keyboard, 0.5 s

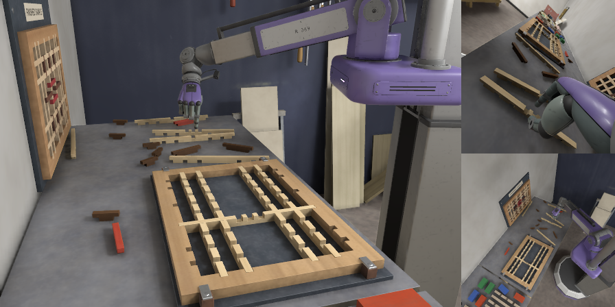R -116 361 1294, 0 100 0, 2 0 -100, 7, tips 15 29 122, 15 66 123, 7 36 87, -9 31 78, -18 32 70. Base. Camera 1202, 0 34 94, 100 0 0

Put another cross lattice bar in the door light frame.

> f14 s1 x1 thumb 0 1 1 index 0 -2 0
